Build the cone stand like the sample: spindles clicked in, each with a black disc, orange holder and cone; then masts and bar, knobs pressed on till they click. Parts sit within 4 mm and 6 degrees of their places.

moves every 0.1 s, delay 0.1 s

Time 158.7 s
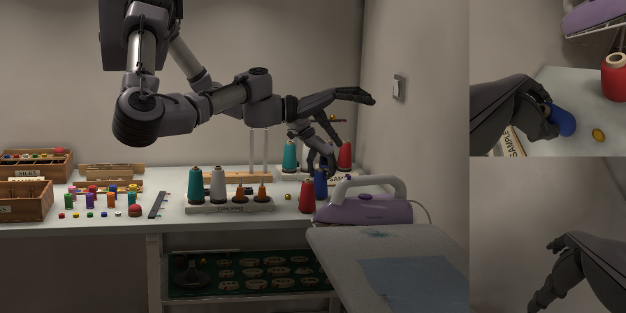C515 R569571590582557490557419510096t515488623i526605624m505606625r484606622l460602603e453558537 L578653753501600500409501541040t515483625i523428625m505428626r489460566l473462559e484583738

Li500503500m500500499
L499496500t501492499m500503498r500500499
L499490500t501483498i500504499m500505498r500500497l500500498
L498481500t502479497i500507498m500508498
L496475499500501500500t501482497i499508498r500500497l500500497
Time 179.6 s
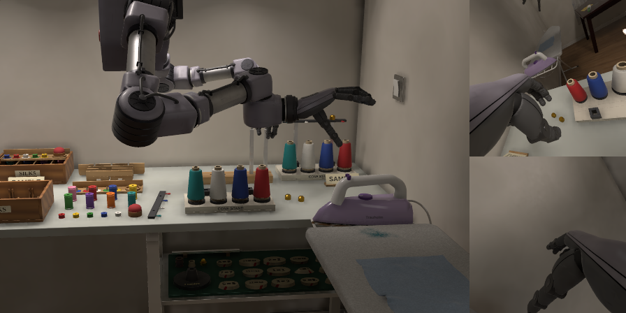C515 R569571590582557490557419510096t515488623i526605624m505606625r484606622l460602603e453558537 L528617770502600495451506587053t515488625i524419626m505419626r489460566l473463559e438568786

L504491553498504498500
L504491554498505498500
L505493552498504499500
L505496548498504500500
L504499541499503500500
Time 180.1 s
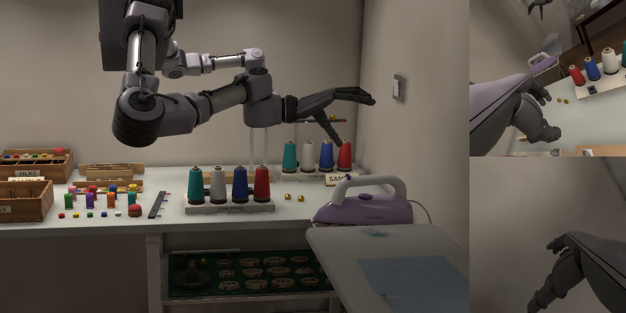C515 R569571590582557490557419510096t515488623i526605624m505606625r484606622l460602603e453558537 L531613797504599490458511590053t515488625i524419626m505419626r489460566l473463560e450560791

L503501532500503500500
L501505519500502500500
L501507509
L500506502
hold
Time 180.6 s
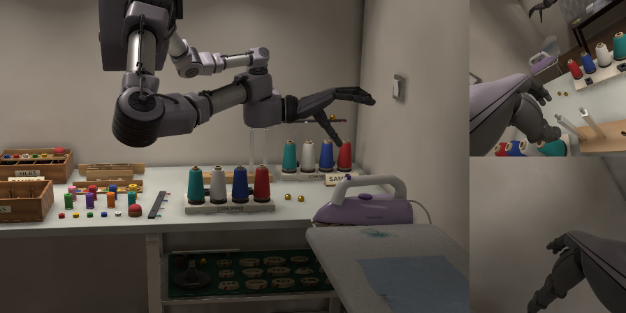C515 R569571590582557490557419510096t515488623i526605624m505606625r484606622l460602603e453558537 L532614807505599489460512591053t515488625i524419626m505419626r489460566l473463560e459559789

hold
hold
hold
L499507501t500497500i500503500m500504500
L499515501t500495500i500505500m500506500
L499522500
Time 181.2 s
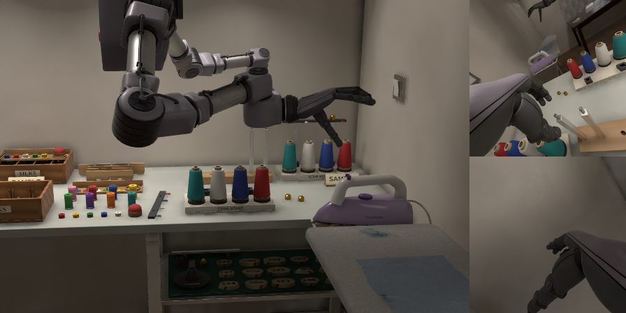C515 R569571590582557490557419510096t515488623i526605624m505606625r484606622l460602603e453558537 L532616807504599489460512591051t515486625i523420626m505421626r489460566l473463560e460560788

L500526500t500495500i499506500m500506500
L500525500t500495500i499507500m500506500
L500522500i499507500m500506500
L500515500t500495499i499507499m500506499
L501509500t500495499i499508499m500506499
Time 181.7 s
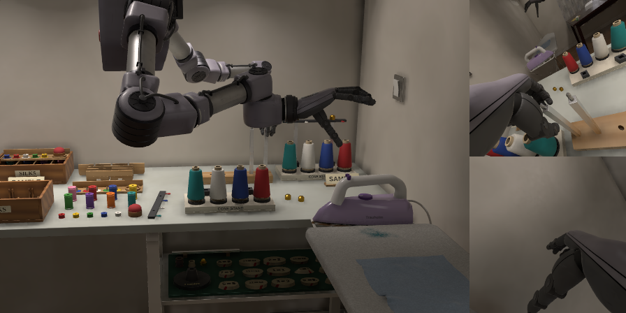C515 R569571590582557490557419510096t515488623i526605624m505606625r484606622l460602603e453558537 L532629807504599489460512591034t515479625i523430626m505431626r489460566l473463560e467563784

Lt500495500i499507500m500506500
Lm500505500
Lt500497500i500505500m500505500
Lt500495500i499507500m500505500
Lt500495500m500505500
